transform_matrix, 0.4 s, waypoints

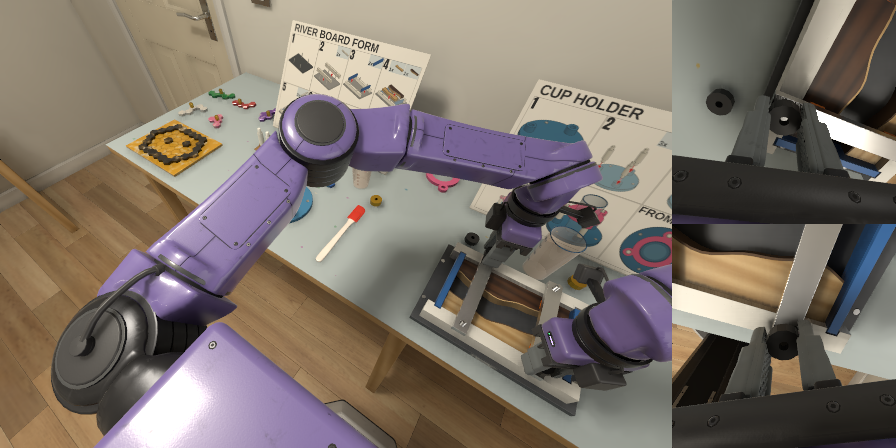R 377 -160 67, -1 0 -100, 47 -88 0, 27. L 538 -39 69, 0 1 -100, -98 -22 0, 28. Base. Head 34 52. Camera 112 43 545, 51 35 -78, 56 -83 0
right matrix: 0.883 0.469 -0.008 0.377 0.469 -0.883 0.000 -0.160 -0.008 -0.004 -1.000 0.067; gripper: 0.027
left matrix: 0.217 -0.976 -0.002 0.538 -0.976 -0.217 0.008 -0.039 -0.008 0.000 -1.000 0.069; gripper: 0.028
base: 0.000 0.000 0.000
head: 0.600 0.900

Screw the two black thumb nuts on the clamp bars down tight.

right matrix: 0.855 -0.518 -0.005 0.378 -0.518 -0.855 0.007 -0.159 -0.008 -0.004 -1.000 0.067; gripper: 0.000
left matrix: -0.727 -0.687 0.006 0.537 -0.687 0.727 0.006 -0.040 -0.008 0.001 -1.000 0.068; gripper: 0.000
